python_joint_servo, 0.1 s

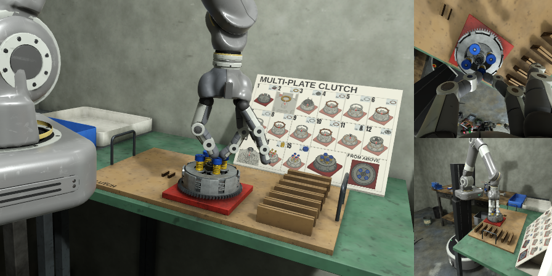R joints -15 15 -16 124 -7 48 21, 484 7 132, 0 0 -100, 79 -62 0, 0, tips 0 -13 176, 30 105 172, 0 10 178, -30 95 176. Torso joints 782. Camera -69 -545 360, 66 71 -25, 74 -66 7
arm.servo_j([-0.266, 0.270, -0.271, 2.169, -0.113, 0.834, 0.374])
arm.gripper.move(0.000)
arm.move_thumb(0.000, -0.013, 0.176)
arm.move_index(0.030, 0.105, 0.172)
arm.move_middle(0.000, 0.010, 0.178)
arm.move_ring(-0.030, 0.095, 0.176)
torso.move(0.782)

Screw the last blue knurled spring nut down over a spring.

arm.servo_j([-0.340, 0.277, -0.352, 2.172, -0.077, 0.834, 0.787])
arm.move_thumb(0.000, -0.003, 0.172)
arm.move_index(0.030, 0.107, 0.170)
arm.move_middle(0.000, -0.005, 0.171)
